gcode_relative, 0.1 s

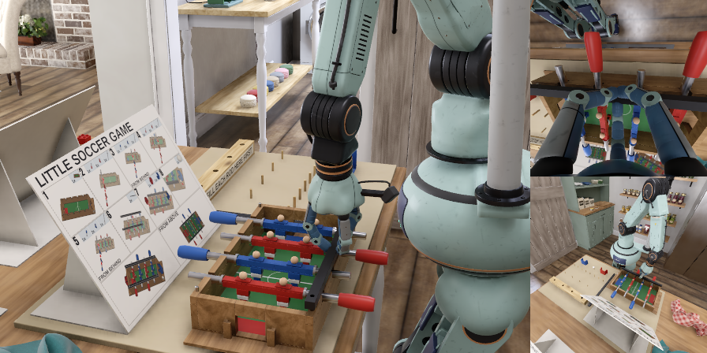R 188 265 114, -5 -16 -99, 53 83 -16, 7, tips 0 -8 143, 5 1 145, -20 9 146. Base. Camera 38 1245 661, 25 -89 -39, -96 -27 -2

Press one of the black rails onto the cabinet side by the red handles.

G91 G1 X0.0 Y0.0 Z-1.6 A0.0 B0.0 C0.0 S16.8
